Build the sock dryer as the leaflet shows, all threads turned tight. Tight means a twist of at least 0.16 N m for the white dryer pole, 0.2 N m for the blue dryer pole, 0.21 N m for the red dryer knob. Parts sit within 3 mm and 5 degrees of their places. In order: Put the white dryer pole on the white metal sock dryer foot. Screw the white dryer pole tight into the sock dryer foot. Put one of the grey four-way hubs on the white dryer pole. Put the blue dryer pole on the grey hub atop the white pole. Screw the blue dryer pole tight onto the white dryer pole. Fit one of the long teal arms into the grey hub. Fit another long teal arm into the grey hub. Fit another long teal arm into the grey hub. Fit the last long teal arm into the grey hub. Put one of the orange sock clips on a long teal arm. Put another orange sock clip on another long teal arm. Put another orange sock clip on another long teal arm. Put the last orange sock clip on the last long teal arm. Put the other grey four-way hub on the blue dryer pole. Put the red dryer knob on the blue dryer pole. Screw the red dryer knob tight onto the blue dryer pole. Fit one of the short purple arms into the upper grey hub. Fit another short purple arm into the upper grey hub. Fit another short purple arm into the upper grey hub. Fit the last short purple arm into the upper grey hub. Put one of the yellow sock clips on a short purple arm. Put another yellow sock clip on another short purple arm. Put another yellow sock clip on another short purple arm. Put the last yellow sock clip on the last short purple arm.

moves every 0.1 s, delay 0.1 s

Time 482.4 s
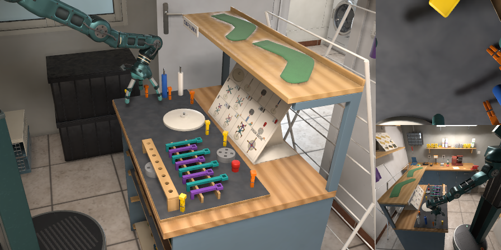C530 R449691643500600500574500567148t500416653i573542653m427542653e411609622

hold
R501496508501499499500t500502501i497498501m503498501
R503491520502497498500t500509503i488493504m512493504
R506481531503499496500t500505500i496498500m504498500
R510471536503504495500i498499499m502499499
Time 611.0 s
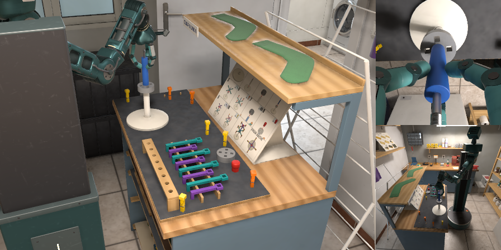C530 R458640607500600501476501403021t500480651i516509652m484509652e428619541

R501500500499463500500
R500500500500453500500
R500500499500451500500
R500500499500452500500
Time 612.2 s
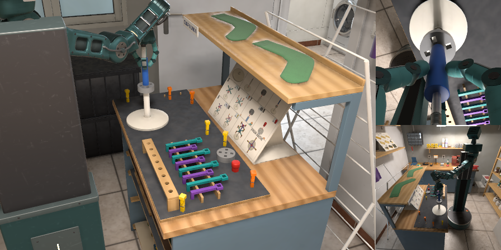C530 R458640607499600501586501449021t500479652i516509652m484509651e439603545

R499499500500548500500m507496497
R499499500500548500500t500506498i492495496m508495496
R500499500500548500500
R500499500500548499500
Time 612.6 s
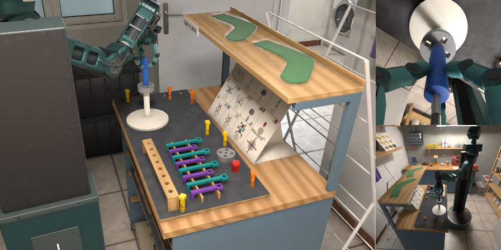C530 R458640607499600500534501406021t500480651i515509651m485509651e434614541

R500499501500545499500
R500499501500528500500
R500499501500511500500
hold
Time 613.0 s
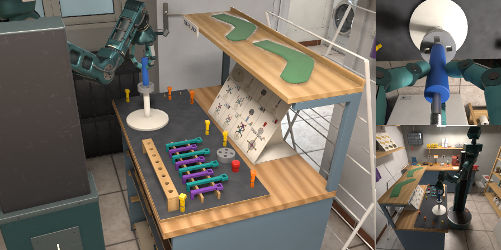C530 R458640607500600501475501403020t500480652i515509651m485509651e428619541

hold
Rt500504498i494497497m506496497
R501500500500497500500t500501499i498499499m502499499
R501500500500481500500t500499500i501500500m499500500
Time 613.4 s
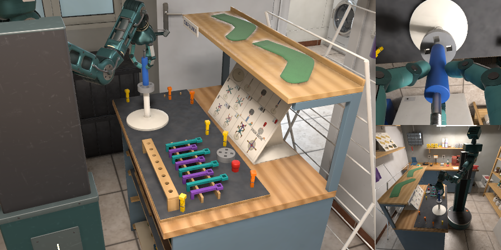C530 R458640607500600501475501403021t500480652i516509652m484509651e428619541

R501500500499462500500
R501500500499453500500
R500500500500452500500
R500500500500452500500
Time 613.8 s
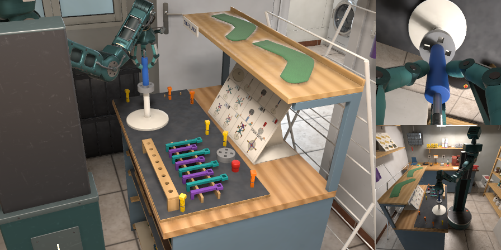C530 R458640607501600500535500406023t500479652i517510652m483510652e433614541

R500500500500452501500
R500499500500452501500
R500500500501455500500t500498501i501501501m501499501
R500500500501471500500t500501500i499499500m501499500
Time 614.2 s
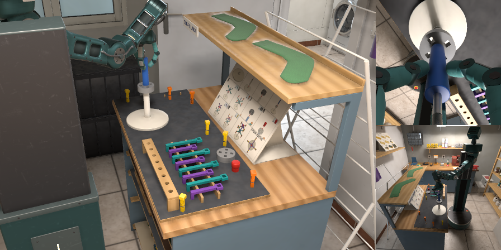C530 R458640607500600500582500443024t500479652i517510652m483510652e438606544

R500500500500491500500t500504499i495497498m505497498
R500499500500517500500t500508497i490494495m509495495
R500500500500537500500t500505498i494496497m506497497
R500499499500547500500
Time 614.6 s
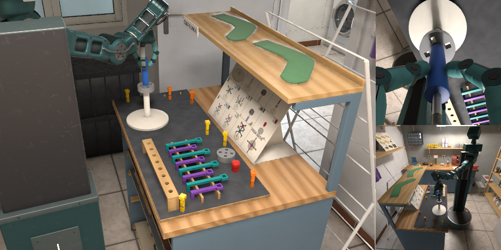C530 R458640607500600501577500436021t500480652i515509651m484509651e438606544

R499499499500548500500i494497497m506496497
R499499500500548500500t500505498i493496497m507496497
R500499500500548500500t500506497i492495496m508495496
R500499500500548500500t500507497
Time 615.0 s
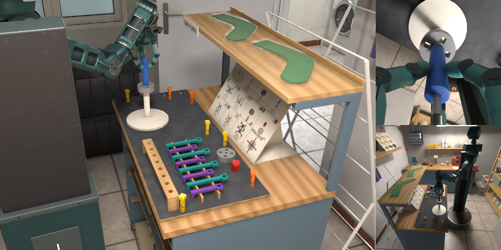C530 R458640607500600500518500402021t500480652i515509651m484509652e432616541

R500499500501545500500t500505498i494497497m507496497
R500499500501529500500t500501500i498499499m502499499
R500499500500508500500t500499500i501500500m499500500
R500500500499483500500t500499500
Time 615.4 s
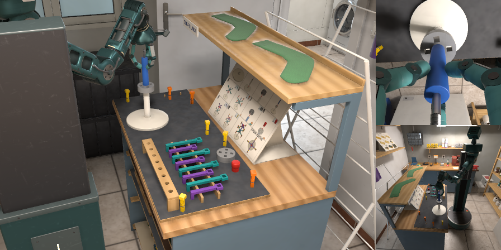C530 R458640607500600501476501403022t500479652i516509652m483510652e428619541

R500500500499463500500
R500500500500454500500
R500500500501452500500
R500500500500452500500
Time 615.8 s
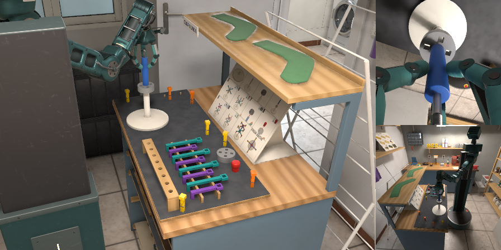C530 R458640607500600500535500406024t500479652i517510652m483510652e433614541

R500500500500452500500
R500500500500452500500
R500500500500455500500t500499501i501501501m501499501
R500499500501471500500t500501500i498499500m502499500
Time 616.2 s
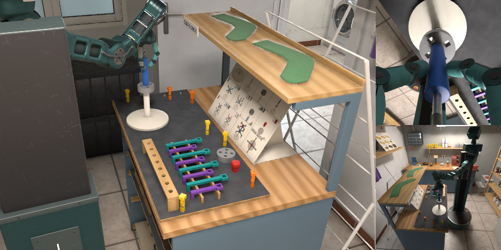C530 R458640607501600500587500450024t500478652i517510652m483510652e438603545

R500499500501492501500t500505498i494497497m506497497
R500500500500518500500t500508497i490494495m510494495
R500500500499537500500t500507497i490494495
R500499500500546500500
